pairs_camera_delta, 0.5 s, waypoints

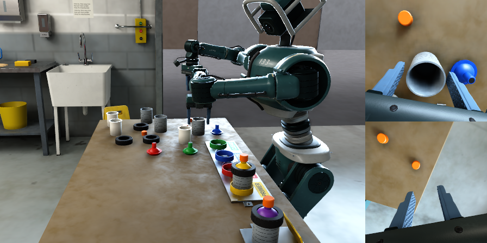R 46 -164 1675, 0 96 29, -64 -22 74, 39. L 71 -1 1488, -1 92 39, 100 1 1, 73. Base. Camera 490, 1 -96 -29

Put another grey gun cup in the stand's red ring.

R: rotation rx=-0.1 ry=+0.9 rz=+0.1 | L: position x=+0 y=+5 z=+1 rotation rx=-0.4 ry=+0.0 rz=-0.2 grip=-40 | base forward=+0 left=+0 turn_left=+0.0
